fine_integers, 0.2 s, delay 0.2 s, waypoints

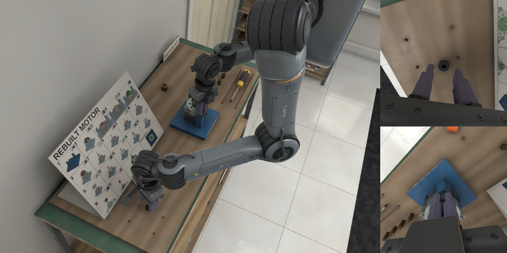R 249 29 124, 0 0 -100, 49 87 0, 7. L 252 408 58, 0 0 -100, 91 -41 0, 37. Base. Camera -37 849 1087, 23 -59 -78, -90 -44 6
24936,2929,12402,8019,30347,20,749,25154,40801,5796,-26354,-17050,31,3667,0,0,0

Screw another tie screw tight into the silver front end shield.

24917,2929,12441,20496,23765,0,475,25130,40785,5792,-26354,-17050,29,3667,-4,11,-2
